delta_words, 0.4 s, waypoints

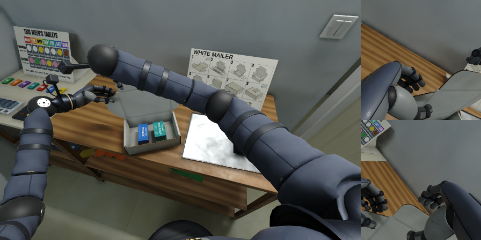R -223 337 485, -7 95 30, -21 -31 93, 59, tips 15 10 124, 21 84 126, 4 84 125, -12 85 122, -27 83 111. L -290 430 488, 89 42 17, 23 -8 -97, 36, tips 15 -21 124, 21 -72 125, 4 -72 125, -12 -73 121, -28 -75 109. Base. Head -14 50. Camera 635, 0 77 64, 100 0 0

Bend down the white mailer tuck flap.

R left 1 down 36 away 3 open 1t500499500i500500500m500501500r500500500l499503498 L right 39 down 11 away 10 tipnear 1 cw 1 close 16t501492499i500505500m500503499r500503500l500503500 B500500500 E500500
